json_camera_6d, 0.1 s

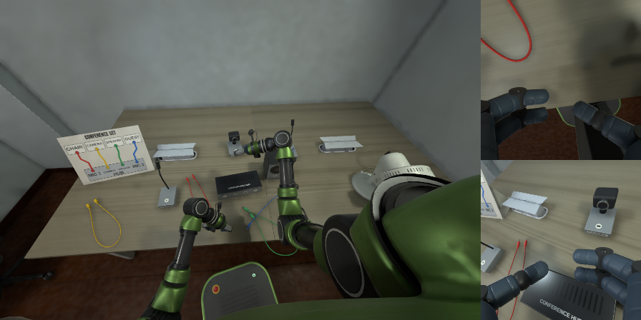R 2 -51 820, -55 2 84, 79 -33 52, 27, tips 0 -22 129, 12 21 130, -12 22 131. L -108 333 773, -4 63 78, 97 20 -10, 26, tips 0 22 129, 12 -21 130, -12 -21 130. Base. Camera 1630, 0 -63 -78
{"right": {"position": [0.002, -0.051, 0.820], "rotation": [-0.293, -0.942, -0.163, 0.786, -0.334, 0.521], "gripper": 0.027, "thumb": [0.000, -0.022, 0.129], "index": [0.012, 0.021, 0.130], "middle": [-0.012, 0.022, 0.131]}, "left": {"position": [-0.108, 0.333, 0.773], "rotation": [0.219, -0.755, 0.618, 0.975, 0.197, -0.105], "gripper": 0.026, "thumb": [0.000, 0.022, 0.129], "index": [0.012, -0.021, 0.130], "middle": [-0.012, -0.021, 0.130]}, "base": [0.000, 0.000, 0.000]}

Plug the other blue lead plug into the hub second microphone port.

{"right": {"position": [0.002, -0.051, 0.820], "rotation": [-0.292, -0.942, -0.163, 0.786, -0.334, 0.521], "gripper": 0.027, "thumb": [0.000, -0.022, 0.130], "index": [0.012, 0.021, 0.130], "middle": [-0.012, 0.022, 0.131]}, "left": {"position": [-0.108, 0.334, 0.772], "rotation": [0.219, -0.755, 0.618, 0.975, 0.197, -0.104], "gripper": 0.026, "thumb": [0.000, 0.022, 0.130], "index": [0.012, -0.021, 0.130], "middle": [-0.012, -0.021, 0.130]}, "base": [0.004, 0.000, -0.116]}
